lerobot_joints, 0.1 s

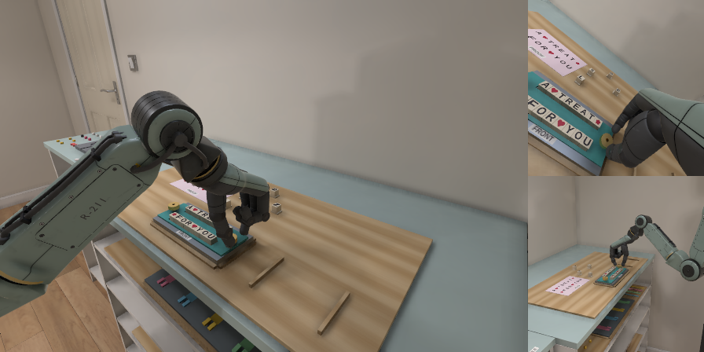R joints -33 7 119 13 -92 -18, 461 319 913, 0 0 -100, 58 82 0, 12, tips 15 33 149, 21 75 150, 8 53 90, -13 49 80. Torso joints 656. Base. Camera 558 -116 1220, -9 91 -40, 100 10 -1
{"j1.pos": -32.6, "j2.pos": 7.2, "j3.pos": 119.2, "j4.pos": 13.0, "j5.pos": -91.5, "j6.pos": -17.9, "grip.pos": 10, "thumb_x.pos": 15.0, "thumb_y.pos": 33.1, "thumb_z.pos": 149.0, "index_x.pos": 20.8, "index_y.pos": 75.4, "index_z.pos": 150.1, "middle_x.pos": 8.2, "middle_y.pos": 52.7, "middle_z.pos": 89.7, "ring_x.pos": -13.2, "ring_y.pos": 48.7, "ring_z.pos": 80.2, "t1.pos": 655.8, "forward.pos": 0.0, "left.pos": 0.0, "turn_left.pos": 0.0}

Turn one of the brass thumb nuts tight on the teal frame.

{"j1.pos": -34.7, "j2.pos": 6.2, "j3.pos": 120.2, "j4.pos": 11.8, "j5.pos": -91.1, "j6.pos": -16.2, "grip.pos": 8, "thumb_x.pos": 20.1, "thumb_y.pos": 36.2, "thumb_z.pos": 149.0, "index_x.pos": 20.8, "index_y.pos": 76.3, "index_z.pos": 150.5, "middle_x.pos": 8.2, "middle_y.pos": 52.6, "middle_z.pos": 89.7, "ring_x.pos": -13.2, "ring_y.pos": 48.7, "ring_z.pos": 80.3, "t1.pos": 655.7, "forward.pos": 0.0, "left.pos": 0.0, "turn_left.pos": 0.0}
